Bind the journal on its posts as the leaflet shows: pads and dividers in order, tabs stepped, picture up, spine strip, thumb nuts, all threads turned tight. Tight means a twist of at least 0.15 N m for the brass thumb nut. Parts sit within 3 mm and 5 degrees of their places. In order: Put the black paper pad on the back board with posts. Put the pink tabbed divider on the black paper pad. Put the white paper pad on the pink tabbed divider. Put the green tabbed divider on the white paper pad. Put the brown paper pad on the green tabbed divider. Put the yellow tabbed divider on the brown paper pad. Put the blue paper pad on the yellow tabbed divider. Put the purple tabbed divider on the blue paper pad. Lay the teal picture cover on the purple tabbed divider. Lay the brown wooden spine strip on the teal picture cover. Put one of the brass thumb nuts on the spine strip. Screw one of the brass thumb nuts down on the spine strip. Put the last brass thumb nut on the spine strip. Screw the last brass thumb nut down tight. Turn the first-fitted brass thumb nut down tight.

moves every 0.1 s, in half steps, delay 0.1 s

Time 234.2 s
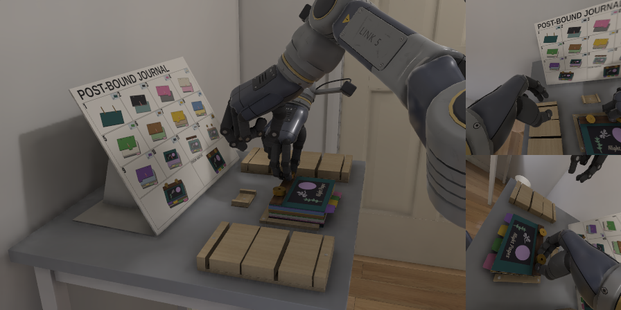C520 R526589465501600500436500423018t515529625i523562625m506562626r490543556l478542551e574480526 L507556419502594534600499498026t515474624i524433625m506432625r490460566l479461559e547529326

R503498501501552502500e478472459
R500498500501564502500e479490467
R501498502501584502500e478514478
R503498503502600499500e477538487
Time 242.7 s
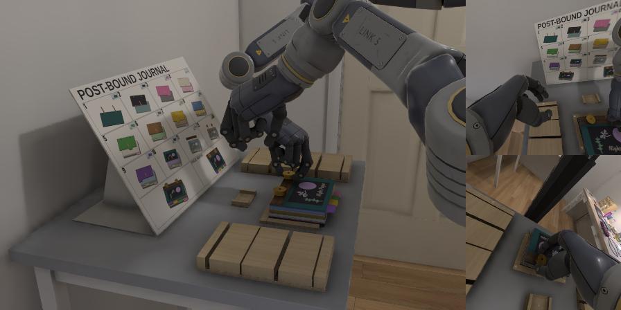C520 R527590466500600499592500461021t516528625i523563626m506565625r490541566l479539559e558500508 L507556419502594534600499498026t515474624i524433625m506432625r490460566l479461559e547529326

R502498499502430499500t500503499i500498499m500499499
R502498499502482499500t500509497i500495498m500498498r500500499l500500499
R503500501500540500500t501514496i499492498m500496498r500500497l500500497
R503500503500586500500l501500497
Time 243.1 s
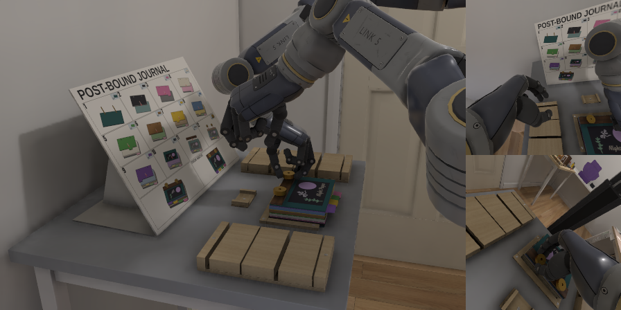C520 R527589465500600500600500495019t516529624i524563626m506563625r490541565l479539559e554500497 L507556419502594534600499498026t515474624i524433625m506432625r490460566l479461559e546529326

R503498503500606500500m499495499r500500497
R504498501500612500500t503513497i499492498m499494498r500500497l501501498
R503500501501614502500t504514496i499492497l500500498
R503500501499616503500r500500497l500500498e561476587 Le498498501
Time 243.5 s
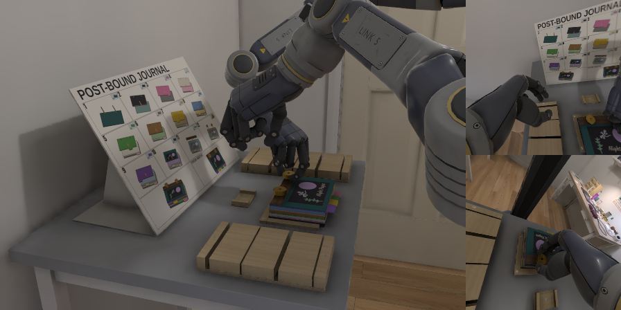C520 R527590466500600501566500425018t514530624i524561626m506563625r490540561l479540555e561501514 L507556419502594534600499498026t515474624i524433625m506432625r490460566l479461559e547529326

R503498501499616503500l500500498
R503498501500614500500r500501497l500501498
R503500501500612500500
R504500501499608503500
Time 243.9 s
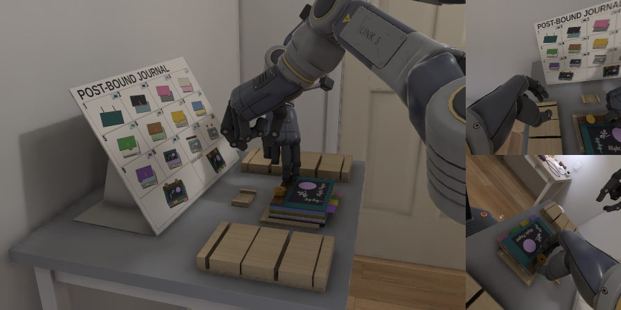C520 R527590466501600501485501401017t515530624i525562625m506563625r491541558l479540553e573493529 L507556419502594534600499498026t515474624i524433625m506432625r490460566l479461559e547529326

R504498501499584503500r499501498l500501499
R504498501501554502500
R503498501500538500500
R503498501500532500500
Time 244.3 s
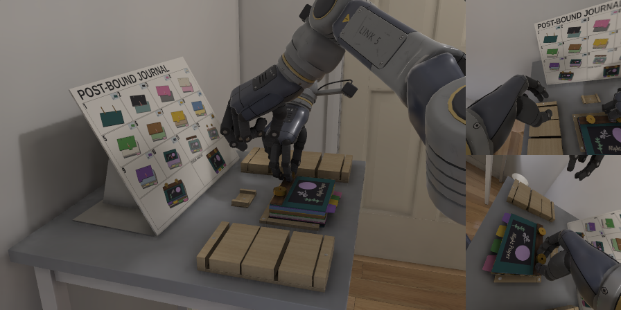C520 R527590466500600500435500424017t515530624i525562625m506563625r490542556l478541552e574480526 L507556419502594534600499498026t515474624i524433625m506432625r490460566l479461559e546529326

R504498499501532502500
R502498499501532502500e484482472
R502498499500534500500e489492480
R502498499502554499500e483496474
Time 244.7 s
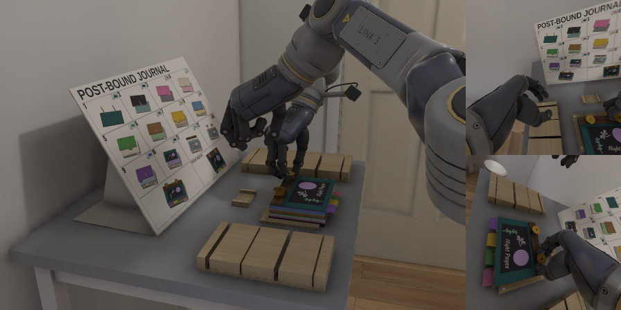C520 R527590466500600499418500443017t515530624i525562625m506563625r490542556l478541551e570474520 L507556419502594534600499498026t515474624i524433625m506432625r490460566l479461559e546528326

R502498499502576499500t504513496i497491497r500501499l500501499e477506470
R502498499501588502500e480538490
R502498499501598502500e477566499
R503500501500606500500
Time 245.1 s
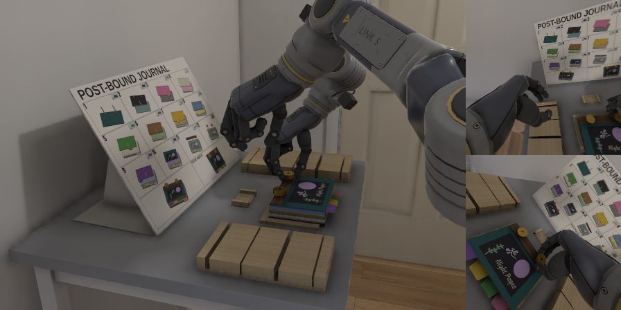C520 R526590466499600500400499498018t516530624i523562625m506562625r490543556l478542551e567478516 L507556419502594534600499498026t515474624i524433625m506432625r490460566l479461559e546529326

R503500501500612500500e466584467
R502498499502600499500
R504498499501556497500t501514496
hold
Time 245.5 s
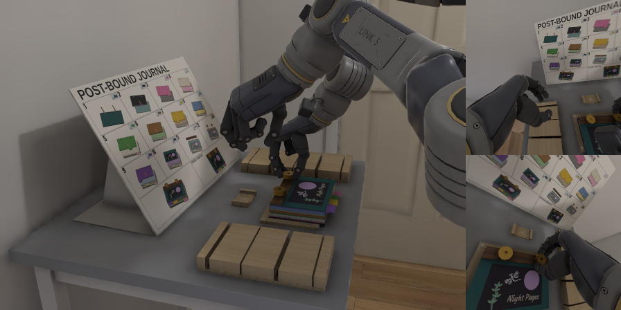C520 R527590465500600500426500567018t517530624i523563625m506562625r490543555l478542551e560494511 L507556419502594534600499498026t515474624i524433625m506432625r490460566l479461559e546529326

R503498501
hold
Rt500509498i499493498m500497499
R503498501501496502500t500502500i500498500m500499500
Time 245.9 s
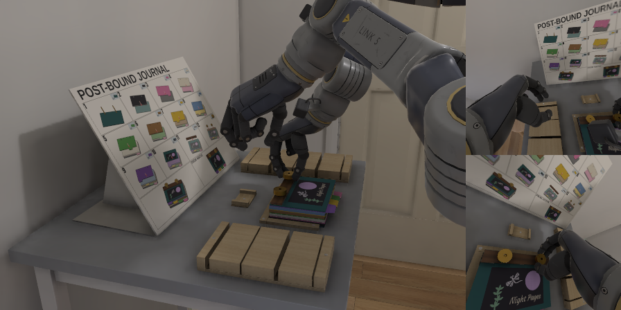C520 R527590466501600500427500569018t517530624i523563625m506562625r490543555l478542551e559495510 L507556419502594534600499498026t515474624i524433625m506432625r490460566l479461559e546529326

R503498501500480500500t500499500i500501500m500501500
R503500501500440500500t500498500i500503500m500503500
R503500501498404501500t500497500i500503500m500504500e547482573
R503498501498388501500t500497500i500504500m500504500
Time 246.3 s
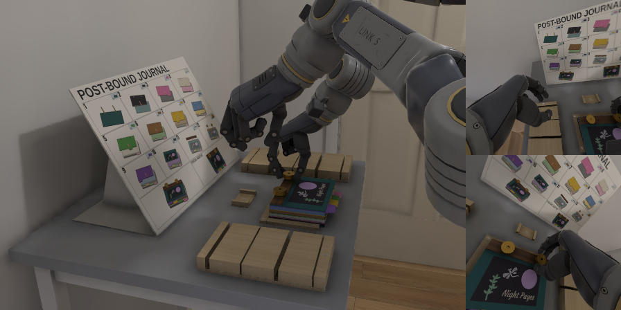C520 R527590465500600501409500542023t517527624i523565626m506565625r490543555l478542551e562493514 L507556419502594534600499498026t515474624i524433625m506432625r490460566l479461559e546529326

R503498501498386501500i500504500m500503500r500499502l500499501
R504500501500388500500t499499500m500502500r500499504l500499503e537442530
R503498501498390501500r500498507l501498506
R502498499498392501500m501501500l501499503
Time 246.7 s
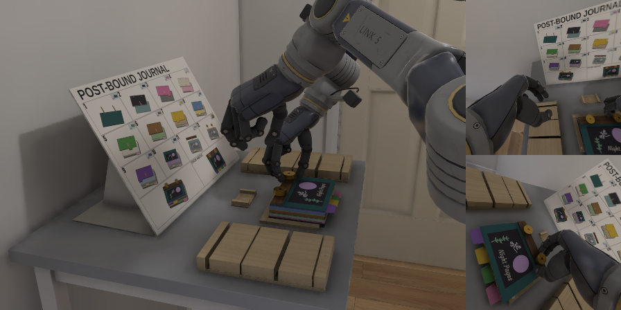C520 R527590466500600501409501460029t516525624i523570626m506568625r490541559l478541553e572484526 L507556420502594534600499498026t515474624i524433625m506432625r490460566l479461559e546529326

R500498500498392501500t499500500r500499504l500500502
R500496500498390501500l500500502e479498473
R502496499497388499500r500500502e485540499
R505500503499386498500r500500502e484576508
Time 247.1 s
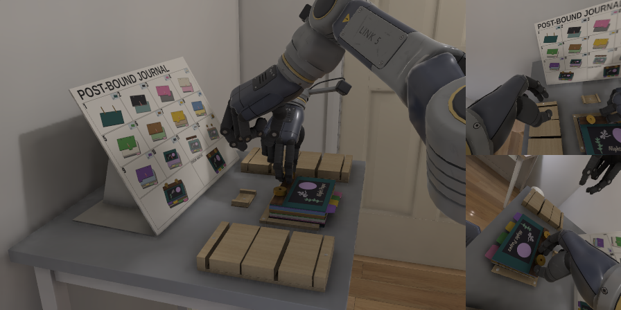C520 R527589465499600500469499405030t515525624i523570626m507569625r490540564l478540557e570477521 L507556419502594534600499498026t515474624i524433625m506432625r490460566l479461559e546528326

R502500506502386499500l500500501e482594502
R499500504502388499500e472592478
R501502504502388499500t500504500i500495500m500496500r500500501l501499502
R502500499502388499500t500505500i500494500m500495500
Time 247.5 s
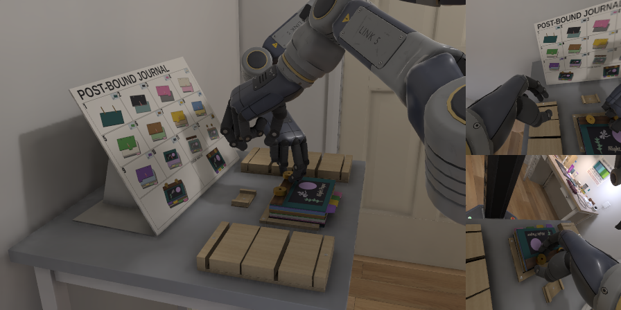C520 R527590466500600500552500415030t515525624i523569626m507569625r490540565l478540558e566494520 L507556420502594534600499498026t515474624i524433625m506432625r490460566l479461559e546529326

R501498496500388500500t500505500i500493500m500495500e453534410 Le499500503
R501498496500386500500t500505500i500493500m500501500
R502500499502394499500t499500500i500493500
R502500499502438499500t500503499i500497499m500497499
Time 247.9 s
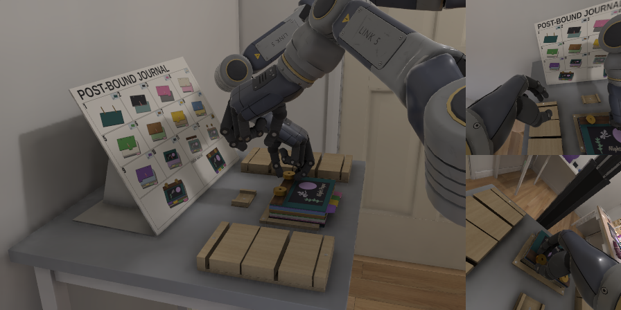C520 R527590466500600500599500484021t516529625i524562626m507566625r490540566l479539559e556500503 L507556419502594534600499498026t515474624i524433625m506432625r490460566l479461559e546529326

R501498497500490500500t500509497i499496497m499494498r500500498l500500499
R503500497500544500500t500514496i499495497m499492498r500500497l500500497
R504500499500588500500t500511497i499496499m500495499r500500497l501500497
R504498499500608500500r500500497l501501497
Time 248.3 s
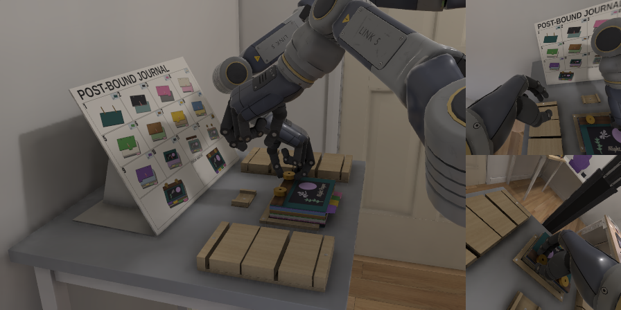C520 R527590466500600501597500477017t516530624i524560625m506564625r490540564l479539557e555501500 L507556419502594534600499498026t515474624i524433625m506432625r490460566l479461559e546529326

R502498499498612501500i499496499r500500497
R502498499499614503500t500509498r500500497l500500498
R502500499501614502500r500500497l500500498e559474584 Le498498501
R501500502500614500500t501511497i499495498m499494497l500500498
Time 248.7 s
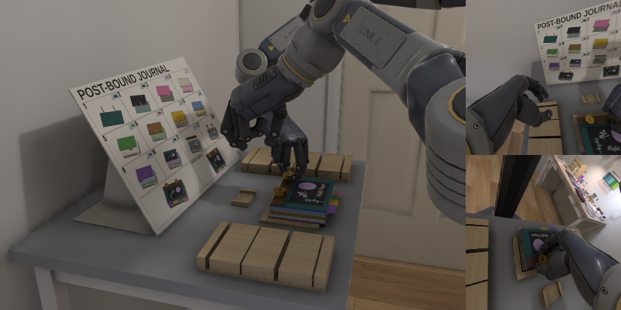C520 R527590465500600501536500407018t515530624i524560625m507565625r490540560l479540554e568498524 L507556419502594534600499498026t515474624i524433625m506432625r490460566l479461559e546529326

R501500502500614500500t501512496m499493497r500501497l500501498
R501500502501612502500t502514496i499494498m500492497l500501498
R503498501501606502500
R503498503501580502500r500501499l500501499
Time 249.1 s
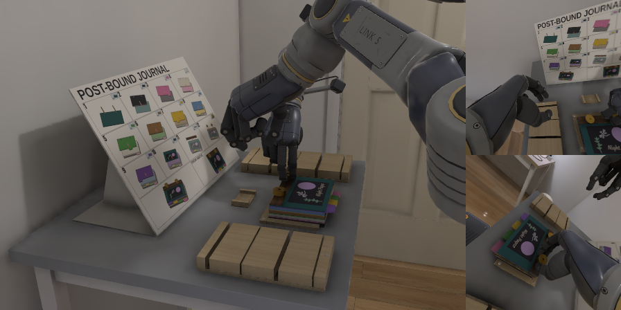C520 R527590465501600500462501407017t515531624i524560625m506565625r490541557l478541552e575489531 L507556419502594534600499498026t515474624i524433625m506432625r490460566l479461559e546528326

R503500501501552502500m499492497
R501500502501538502500
R501498502501534502500t501510497i499495498m499493497r499501499
R501498502500534500500t501508498i499496499m500494498e482474466
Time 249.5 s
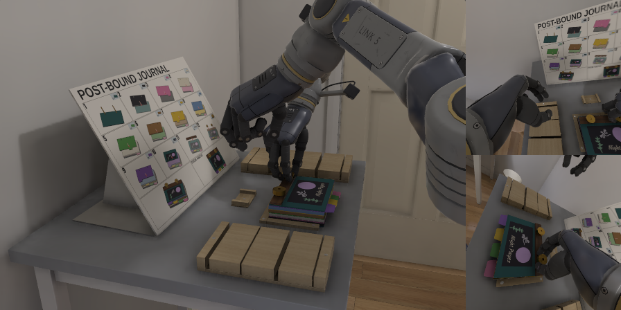C520 R527590465500600499428500430017t516531624i524561625m506565625r490541557l478542551e572478524 L507556419502594534600499498026t515474624i524433625m506432625r490460566l479461559e546528326

R501498502502536499500t501509498i499495499m500493498r500502499e485486473
R501498502503550501500
R501498502501572502500t500509498m500494498e477502470
R501498502500588500500e482532489
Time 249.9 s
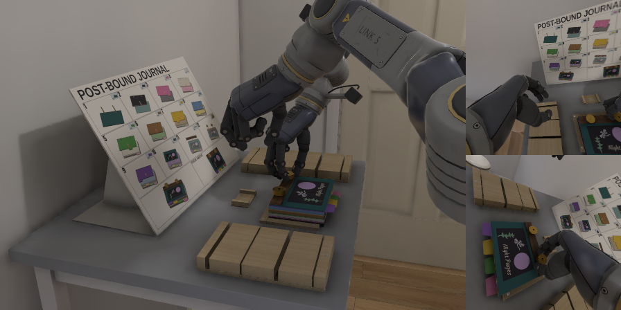C520 R527590465500600500408500460017t516531624i524561626m506565625r490543556l478542551e569474517 L507556419502594534600499498026t515474624i524433625m506432625r490460566l479461559e546528326

R503500503502600499500t500511497m500494497e480564503
R504500505502606499500t500513496i499494498m500493497
R504500505502610499500t500513496m499492497e467582471
R506500504502606499500i498493497
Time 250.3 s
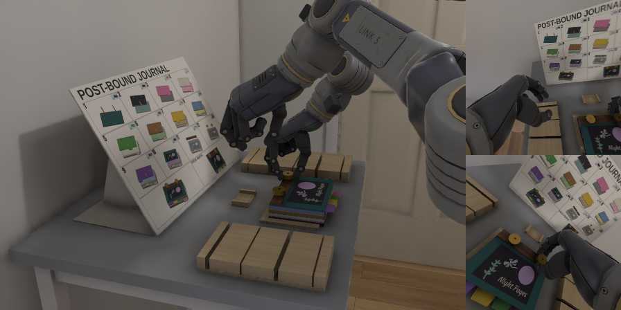C520 R526590465500600499406500535017t516531624i524561626m507565625r490543556l478542551e564485515 L507556419502594534600499498026t515474624i524433625m506432625r490460566l479461559e546528326

R508500504502566499500
R508500504502522499500
hold
hold
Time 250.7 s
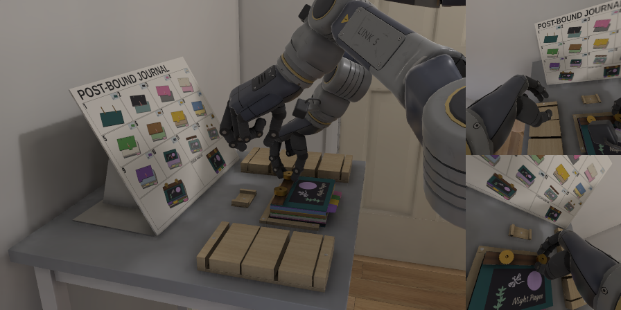C520 R526590465500600500428500569017t517531624i524561625m506565625r490543556l478542551e559496510 L507556419502594534600499498026t515474624i524433625m506432625r490460566l479461559e546529326

R506498504502496499500t499509498i499494499m500494498
R504498505502486499500t499503499i500498499m500498499
R504500505500446500500t500499500i500501500m500501500
R504500505498406501500t499498500i500502500m500502500e544476570
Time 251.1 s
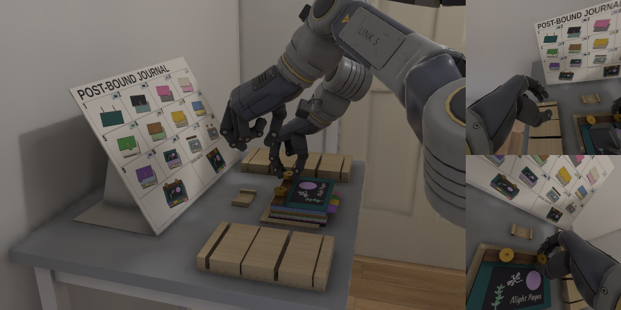C520 R527590465501600500421500562018t518530624i524562625m506565625r490543556l478542551e560495511 L507556419502594534600499498026t515474624i524433625m506432625r490460566l479461559e546529326

R504498505498388501500t499497500i500503500m500504500e559472582
R503498503500384500500t499496500i500504500m500505500 Le503506501
R503498501501386502500t499496500i499505500m500503500r500498504l501498502
R502498499499388503500t498497500l501497503
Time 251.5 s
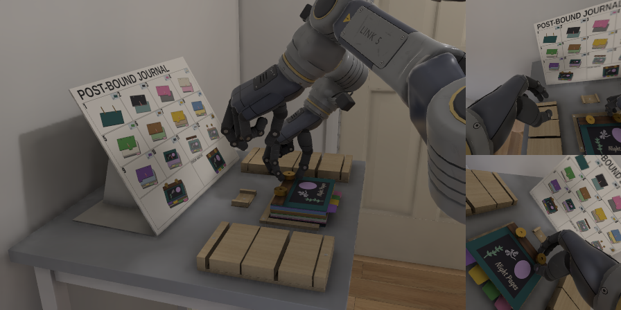C520 R527590466501600501401501485027t517526625i524567626m506570625r490543556l478542551e570488525 L507556420502594534600499498026t515474624i524433625m506432625r490460566l479461559e547529326

R503498501498388501500r500498506l500498505
R503498503498388501500
R504496501498386501500r500500504l500500502e479488469
R504496501500384500500r500500502l501500502e485530494
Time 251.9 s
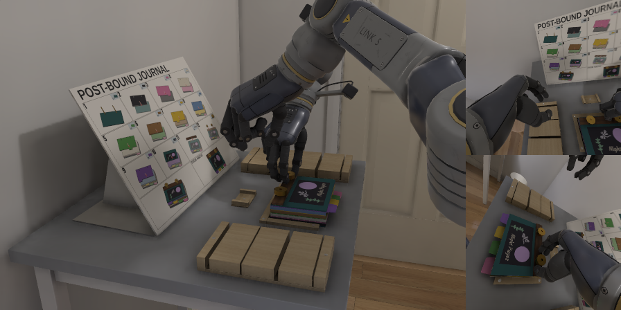C520 R526590465499600499445499417031t515524625i523570626m506570625r490541562l478539556e571477522 L507556419502594534600499498026t515474624i524433625m506432625r490460566l479461559e547529326

R508500504502384499500r500500502e486568509
R507502508502386499500r500500502l500500502e483590506
R506502511502386499500t499502500e473592484
R504502511504384499500i500497500m500498500l500500501e454568444
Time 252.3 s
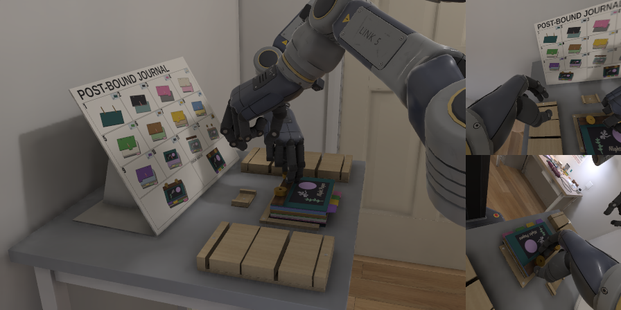C520 R527590465499600499527499404032t515523625i523570626m506570625r490541565l479539558e568489522 L507556420502594534600499498026t515474624i524433625m506432625r490460566l479461559e547529326

R503500508504384499500t500501500i500494500m500495500e444540415
R503498503504384499500e454536412 Le498498501
R505498503504384499500i500494500m500495500
R504498507502388499500i500494500m500495500
